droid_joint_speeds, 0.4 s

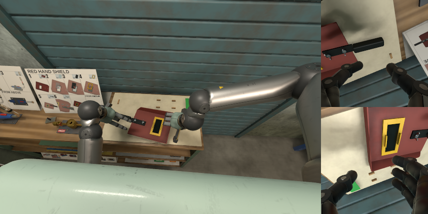R joints 83 28 -109 127 -64 -42 101, 420 -45 160, 37 20 -91, 11 96 26, 60, tips 0 -40 145, 23 38 146, 0 38 147, -23 38 147. L joints -15 -1 7 135 2 -94 -126, 436 292 167, 43 7 -90, 39 88 26, 40, tips 0 30 145, 23 -103 129, 0 -28 147, -23 -102 129. Torso joints 907. Base. Head 4 57. Camera 123 5 770, 54 4 -84, 8 -100 0

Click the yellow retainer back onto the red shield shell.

done
